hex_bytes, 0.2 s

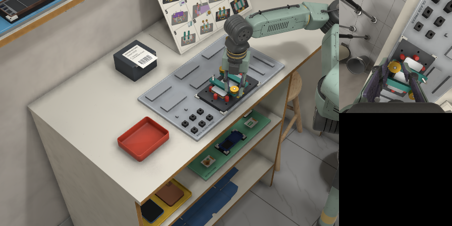R 164 1152 1180, 0 100 0, -97 0 26, 36. Base. Camera 2080, -4 73 68, 100 5 0

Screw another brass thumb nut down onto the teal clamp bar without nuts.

800800800801803250B42800800800
